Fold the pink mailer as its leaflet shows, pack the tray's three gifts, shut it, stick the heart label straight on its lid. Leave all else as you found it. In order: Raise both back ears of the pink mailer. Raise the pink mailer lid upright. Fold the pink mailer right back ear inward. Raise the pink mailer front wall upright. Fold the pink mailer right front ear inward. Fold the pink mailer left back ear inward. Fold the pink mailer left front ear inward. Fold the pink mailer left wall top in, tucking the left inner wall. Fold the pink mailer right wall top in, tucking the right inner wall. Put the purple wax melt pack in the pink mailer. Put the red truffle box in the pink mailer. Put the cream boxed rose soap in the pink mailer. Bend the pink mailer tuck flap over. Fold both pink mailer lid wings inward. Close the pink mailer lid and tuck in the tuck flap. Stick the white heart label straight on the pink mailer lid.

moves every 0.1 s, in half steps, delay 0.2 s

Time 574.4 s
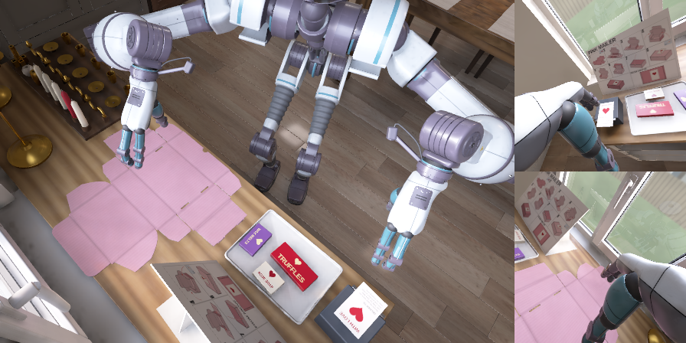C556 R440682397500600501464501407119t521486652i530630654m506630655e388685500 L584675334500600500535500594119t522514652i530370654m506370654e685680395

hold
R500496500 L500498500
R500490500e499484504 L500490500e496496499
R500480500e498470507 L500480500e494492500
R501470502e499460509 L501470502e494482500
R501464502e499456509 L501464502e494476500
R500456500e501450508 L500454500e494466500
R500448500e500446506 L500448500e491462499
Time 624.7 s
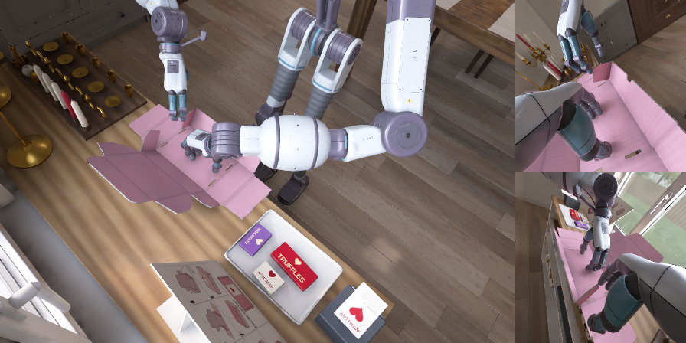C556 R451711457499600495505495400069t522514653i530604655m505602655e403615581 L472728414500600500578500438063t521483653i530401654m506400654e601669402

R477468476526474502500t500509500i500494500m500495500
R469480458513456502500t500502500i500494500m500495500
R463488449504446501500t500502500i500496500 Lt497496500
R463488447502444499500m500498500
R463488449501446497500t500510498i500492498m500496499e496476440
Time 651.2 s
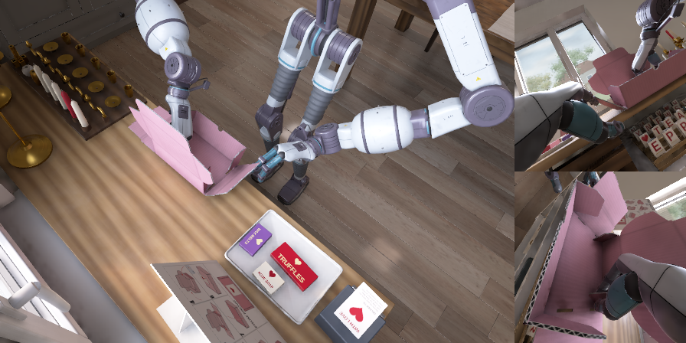C556 R443728428452586484534502406000t519545653i528562654m506564652e412643558 L518732406437563455551578537049t561461651i528365651m506419655e664661426

L464456536520490504500i505505503
L458462525521484505500i504506503
L462472517519486506500i502506502
L470480510515492506500i498505502
L482490504i495502501
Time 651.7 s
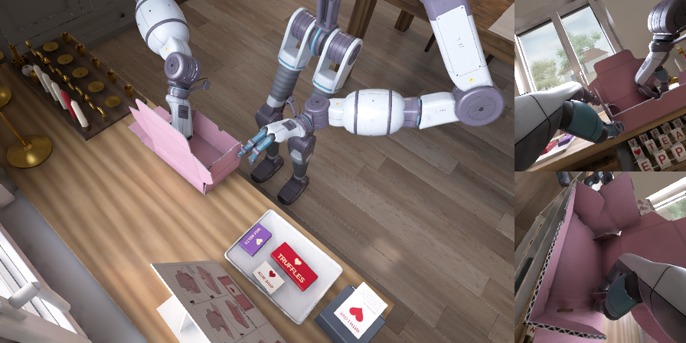C556 R443728428452586484534502406000t519545653i528562654m506564652e412643558 L510720416440569459545571554046t561462651i533371654m506419655e662666432

L492498501504498501500i493495498
L496502499502500499500t501500499i494490496
L497502499t501502499i496489496
Lt501499499i502489496
Lt500499500i507494498
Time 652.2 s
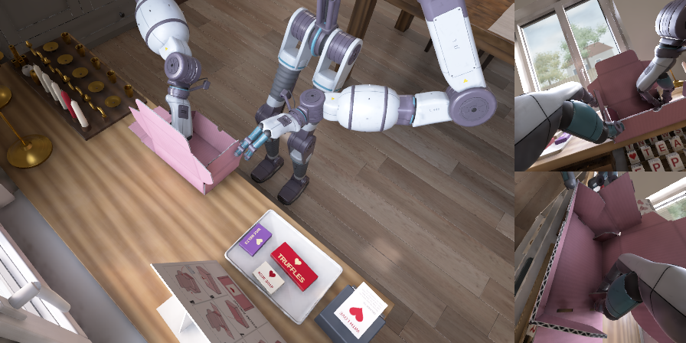C556 R443728428452586484534502406000t519545653i528562654m506564652e412643558 L507718417440570461542569559047t561462650i525369653m506419655e660669434

Li507504502
R498524505 Li507505503
R497518503 Li506506503
R499512503 Lt501497499i504506503
R498506501 Lt501498499i501506503
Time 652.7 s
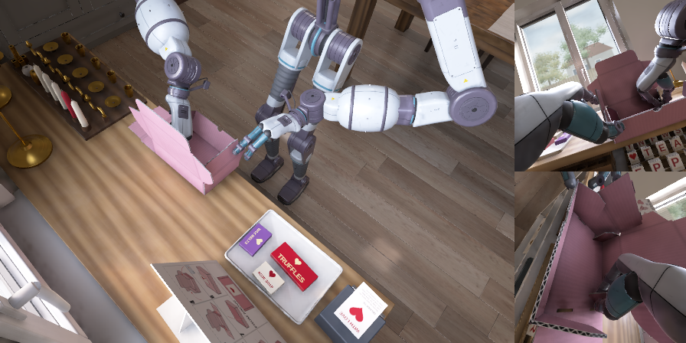C556 R443728428452587485534502406000t519545653i528562654m506564652e412643558 L507718417440570461542569559049t562462650i532365652m506419655e660669434

R500500500 Lt501499499i496506502
R501494497 Li493506502
R501492497 L500502500t501501499i493505501
Li494503500
Lt501500499i497496499
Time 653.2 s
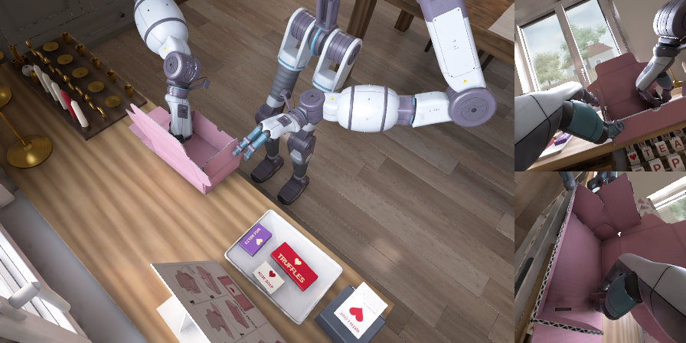C556 R443727428452587486534503406000t519545653i529563654m506565653e411642557 L506718417440570461542569559044t562461649i529374655m506419655e660669434

Lt501497499i502492498
Li507493499
Lt498499502i507489497
R503504503 Lt497501502i508489496
R504504505 L503504503t498501502i507491497
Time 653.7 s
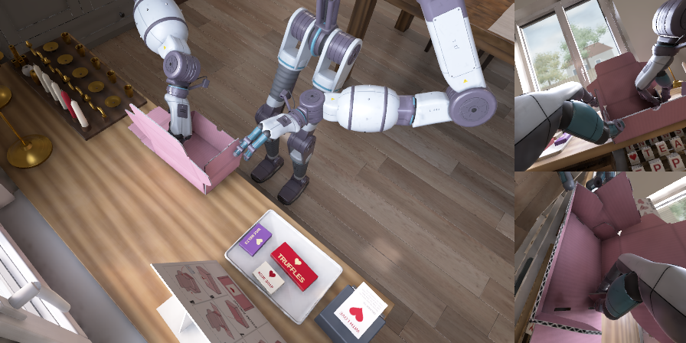C556 R443726428452587486534503406000t519545653i529563654m506565653e411642557 L506718417440570461542569559044t564459648i529371654m506419655e660669434

R503504503 Lt501499500i505497499
Lt501498499i499505502
Lt499500500i495506502
Lt501501499
Lt501503499i498503501
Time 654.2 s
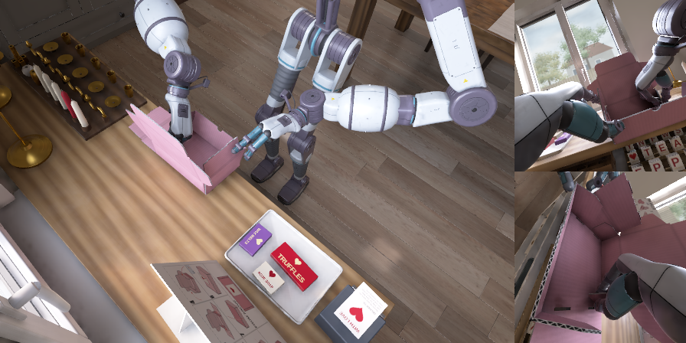C556 R443727428453587486534503406000t519545653i529562654m506565653e411642557 L507718417440570461542569559048t562460650i534365652m506419655e660669434

Lt501501499i499502501
Lt499500501i499503502
R501504502 Lt498499501i498504501
R501510502 Li498504501
R501516504e501500497 Li499502501
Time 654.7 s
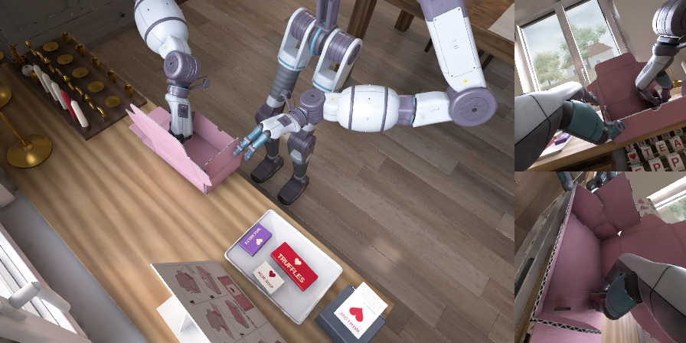C556 R443727428453587486534503406000t519546653i529562654m506565653e411642557 L507718417440570461542569559047t562462649i530370653m506419655e660669434

R501518504e501502497
R499520504
R499526504502498499500
R498530507
R498530507
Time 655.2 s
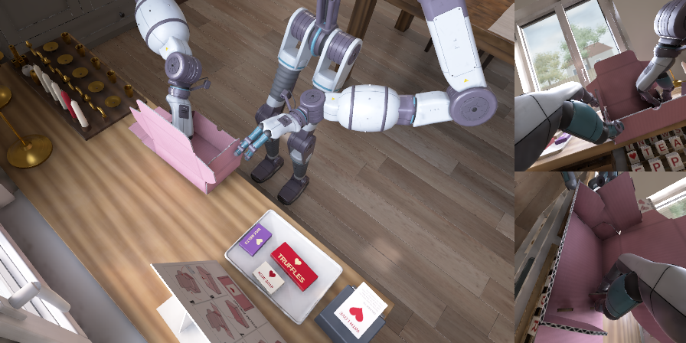C556 R443728428452587485534503406000t519545653i528562654m506564652e411642557 L507718417440570461542569559045t561461650i528372654m506419655e660669434

hold
hold
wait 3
L494496496
L493494492
hold
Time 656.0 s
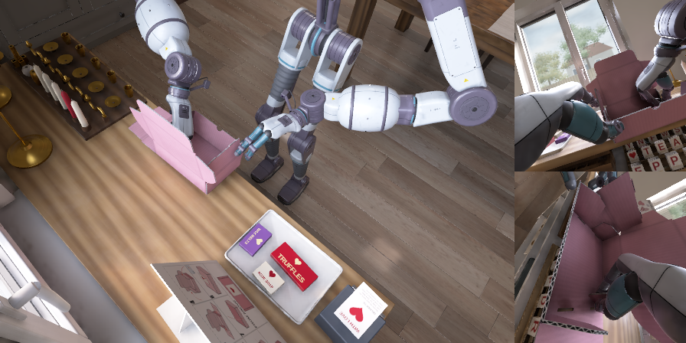C556 R443728428452587484535502406000t519545653i528562654m506564652e411642558 L507719417440570462542569559045t561461650i528372654m506419655e660669434

L494498496
Lt501498499
Lt501496499
Lt501495498
L490500489500498500500
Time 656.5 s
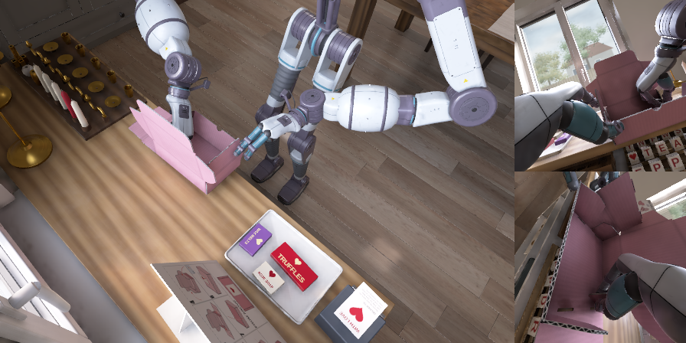C556 R443728428452587484535502406000t519545653i528562654m506564652e411642558 L507718417440570462542569559045t561461650i528373654m506419655e660669434

L480498479500496500500
L474498473501494497500t501499499e477514493
L473500471501494497500e474514492
L472500474502496499500e476512491
L473500476501500502500
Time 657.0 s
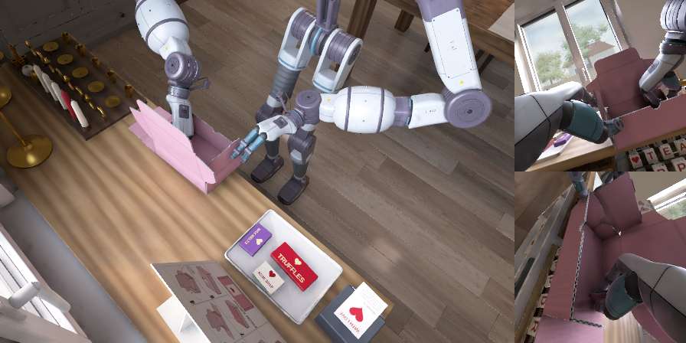C556 R443728428452587484535502406000t519545653i528562654m506564652e411642558 L503718413441570460541568560040t562457648i528373654m506419655e657671434

L474500486499504504500t498504503
L476502498498506507500t500502502
L476504498503520503500t502499501
L476506487509538495500t501495499
L480504479514544487500t501493498
